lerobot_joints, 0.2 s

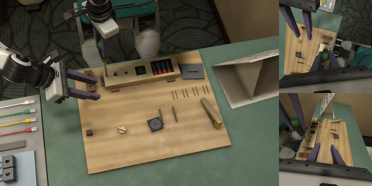R joints 90 62 -87 99 -52 67 -60, 465 -157 980, 0 71 -71, 100 0 0, 46. L joints 118 -4 -94 86 -62 86 20, 349 -107 1022, 0 -2 -100, -93 -37 1, 29. Torso joints 321. Base. Camera 957 -140 1904, -43 12 -89, 21 98 3
{"right_j1.pos": 90.1, "right_j2.pos": 61.7, "right_j3.pos": -86.9, "right_j4.pos": 98.8, "right_j5.pos": -51.7, "right_j6.pos": 67.3, "right_j7.pos": -59.7, "right_grip.pos": 36, "left_j1.pos": 118.0, "left_j2.pos": -4.4, "left_j3.pos": -93.6, "left_j4.pos": 85.8, "left_j5.pos": -61.7, "left_j6.pos": 85.7, "left_j7.pos": 20.2, "left_grip.pos": 22, "t1.pos": 320.7, "forward.pos": 0.0, "left.pos": 0.0, "turn_left.pos": 0.0}

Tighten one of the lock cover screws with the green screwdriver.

{"right_j1.pos": 90.0, "right_j2.pos": 61.7, "right_j3.pos": -87.0, "right_j4.pos": 98.8, "right_j5.pos": -51.7, "right_j6.pos": 67.2, "right_j7.pos": -59.7, "right_grip.pos": 36, "left_j1.pos": 122.1, "left_j2.pos": -4.9, "left_j3.pos": -97.8, "left_j4.pos": 85.8, "left_j5.pos": -57.6, "left_j6.pos": 82.2, "left_j7.pos": 45.2, "left_grip.pos": 14, "t1.pos": 321.0, "forward.pos": 0.0, "left.pos": 0.0, "turn_left.pos": 0.0}
